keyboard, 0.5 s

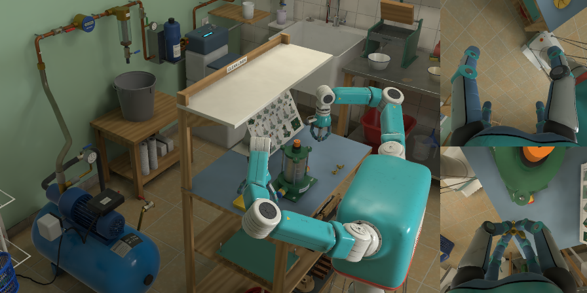R 442 1241 1966, -1 100 1, 25 0 97, 11, tips 0 -12 123, 12 0 123, 0 13 123, -12 0 123. L 134 1174 1462, 0 100 0, 47 0 88, 126, tips 0 73 123, 73 0 123, 0 -73 123, -73 0 123. Base. Camera 1486, 0 55 84, 100 0 0

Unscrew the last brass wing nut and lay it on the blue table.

R> d55 f81 w14 e15 x11 index 0 -1 0 ring 0 -1 0
